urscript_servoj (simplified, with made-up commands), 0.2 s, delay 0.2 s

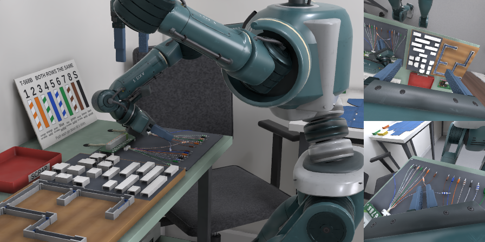R joints 85 -4 -123 54 -58 115 -163, 385 -89 833, -66 -51 -55, -61 79 0, 11. L joints 132 50 -98 113 -56 101 -116, 354 200 1126, 0 0 -100, 0 100 0, 110. Torso joints 349. Base. Camera -212 1418 1376, 33 -90 -29, -94 -35 1
right: servoj([1.4878, -0.0700, -2.1424, 0.9493, -1.0047, 2.0155, -2.8397])
right: rq_move(230)
left: servoj([2.2970, 0.8787, -1.7190, 1.9714, -0.9814, 1.7707, -2.0217])
left: rq_move(0)
set_torso([0.349])
set_base([0.000, 0.000, 0.0000])

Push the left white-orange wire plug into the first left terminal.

right: servoj([1.4803, -0.0285, -2.1533, 1.0290, -0.9918, 2.0212, -2.7997])
set_base([0.000, 0.000, -0.0001])
